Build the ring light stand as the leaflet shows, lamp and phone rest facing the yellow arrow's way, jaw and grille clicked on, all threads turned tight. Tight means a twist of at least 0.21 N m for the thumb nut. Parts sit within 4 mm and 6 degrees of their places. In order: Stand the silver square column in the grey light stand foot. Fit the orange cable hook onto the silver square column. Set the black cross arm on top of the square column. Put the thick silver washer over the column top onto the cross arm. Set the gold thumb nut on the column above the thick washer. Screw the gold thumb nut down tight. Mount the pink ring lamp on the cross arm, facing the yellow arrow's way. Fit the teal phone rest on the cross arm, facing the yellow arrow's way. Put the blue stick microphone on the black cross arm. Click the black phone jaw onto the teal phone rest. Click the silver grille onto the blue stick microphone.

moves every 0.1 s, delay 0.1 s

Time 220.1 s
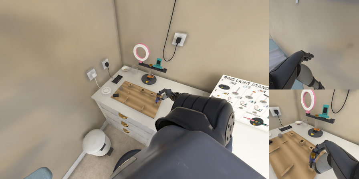C550 R550645355448585508515499599017t515530624i523562625m505562625r490540559l479540554e578621249 L346568220465561571589500545096t515512623i521394624m504394625r487393622l472396602e421540125 E458549

hold
R500499500r500501499l500501498
hold
hold
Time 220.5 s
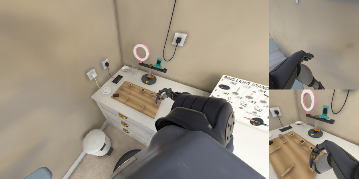C550 R549644355448585508515499599017t515530624i523562625m506562625r490541557l478541552e580620249 L346568220465561571589500545096t515512623i521394624m504394625r487393622l472396602e421540125 E458549

Rr499501499
R501497501
R501492503e509496505
R503485510e515495514
R508479520
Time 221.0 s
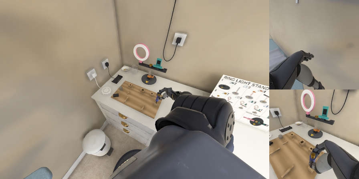C550 R550643356448585508515499599017t515530624i523562625m506562625r490542556l478541551e582620250 L346568220465561571589500545096t515512623i521394624m504394625r487393622l472396602e421540125 E458549

R512477531
R513477538
R514477542500501499500
R515477543
